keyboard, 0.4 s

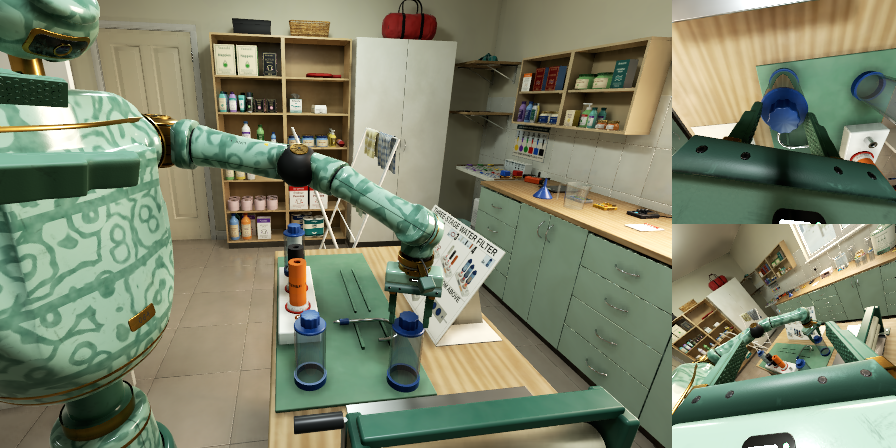R -173 19 246, 62 7 78, 71 36 -60, 110. L 163 434 645, 0 100 3, -98 -1 20, 59. Base. Camera 608, 1 33 94, 100 -2 0

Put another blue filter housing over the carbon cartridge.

L> x29
